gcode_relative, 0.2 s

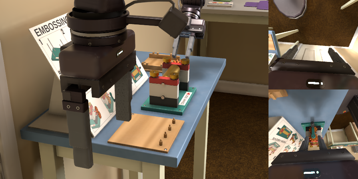R 528 -340 102, 0 71 -70, -100 0 -1, 32. L 433 419 243, 0 0 -100, 0 100 0, 110. Base. Camera 239 812 484, 34 -86 -39, -93 -35 -2

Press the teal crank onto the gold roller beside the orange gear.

T1 G91 G1 X-0.3 Y-26.7 Z26.5
T2 G91 G1 X-0.1 Y-0.4 Z0.2
